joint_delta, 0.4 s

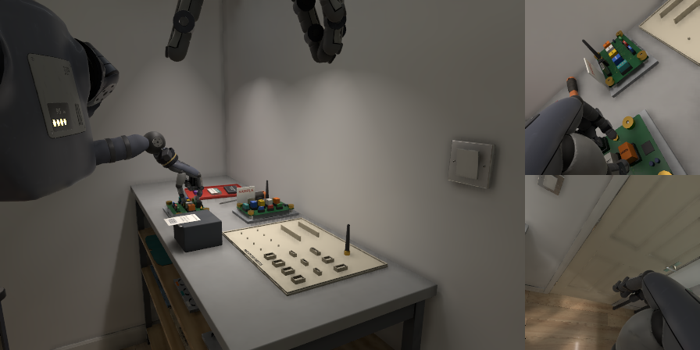R joints 118 73 -77 131 91 -95 58, 400 -270 454, 0 0 -100, 100 0 0, 96, tips 15 -12 123, 21 106 124, 4 106 125, -13 107 122, -28 104 102. L joints -47 28 58 108 61 -58 -15, 220 612 78, 1 1 -100, -92 -39 -2, 17, tips 15 -25 125, 15 -69 125, 7 -44 73, -10 -40 65, -22 -40 59. Torso joints 820. Base. Camera 390 -574 414, 6 97 -21, 100 -6 0

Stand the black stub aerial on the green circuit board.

L499501501501500498501509t500509501i500489501m500500500r500500501l501501501
